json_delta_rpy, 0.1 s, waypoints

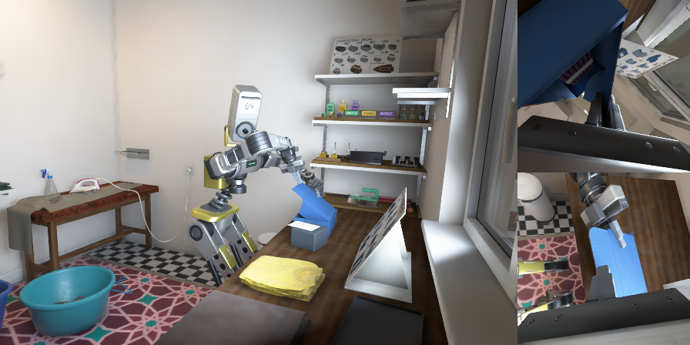R 345 55 222, 26 44 -86, 95 6 32, 0. L 419 123 136, 44 -86 -28, 55 1 83, 9. Base. Camera 826 -1463 507, -41 90 -16, 91 42 3

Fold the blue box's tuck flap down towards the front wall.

{"right": {"position": {"x": -10.6, "y": 6.1, "z": -29.1}, "rotation": {"roll": 0.3, "pitch": 0.0, "yaw": 0.1}}, "left": {"position": {"x": 0.1, "y": 0.0, "z": -1.2}, "rotation": {"roll": -0.1, "pitch": 0.8, "yaw": -0.1}, "grip": 0.00}}
